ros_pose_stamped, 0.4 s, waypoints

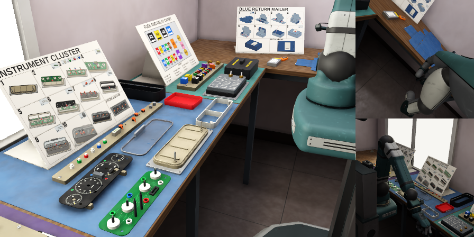R 40 -452 160, -3 -2 -100, -3 -100 2, 23, tips 17 21 106, 17 73 108, 6 44 74. Base. Camera 160 971 514, 33 -84 -43, -93 -36 -1
pose: {position: {x: 0.0403, y: -0.4521, z: 0.1599}, orientation: {x: 1.000, y: -0.014, z: -0.017, w: 0.010}}
gripper: {position: 0.0226}
thumb: {thumb_x: 0.0168, thumb_y: 0.0205, thumb_z: 0.1064}
index: {index_x: 0.0166, index_y: 0.0727, index_z: 0.1079}
middle: {middle_x: 0.0061, middle_y: 0.0437, middle_z: 0.0741}
base: {forward: 0.0000, left: 0.0000, turn_left: 0.000}

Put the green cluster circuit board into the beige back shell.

pose: {position: {x: 0.0403, y: -0.4520, z: 0.1315}, orientation: {x: 1.000, y: -0.014, z: -0.017, w: 0.010}}
gripper: {position: 0.0227}
thumb: {thumb_x: 0.0169, thumb_y: 0.0204, thumb_z: 0.1064}
index: {index_x: 0.0166, index_y: 0.0728, index_z: 0.1079}
middle: {middle_x: 0.0061, middle_y: 0.0437, middle_z: 0.0742}
